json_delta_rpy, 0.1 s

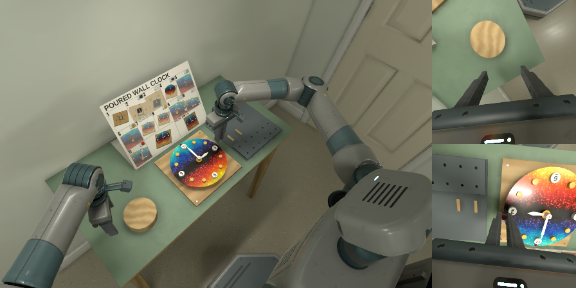R 601 -235 83, 0 0 -100, 9 100 0, 12. L 586 285 155, 0 0 -100, -90 44 0, 80. Base. Camera 198 318 980, 35 -47 -81, -73 -68 8

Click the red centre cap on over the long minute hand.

{"right": {"position": {"x": 1.8, "y": 22.5, "z": 2.8}, "grip": 0.00}}
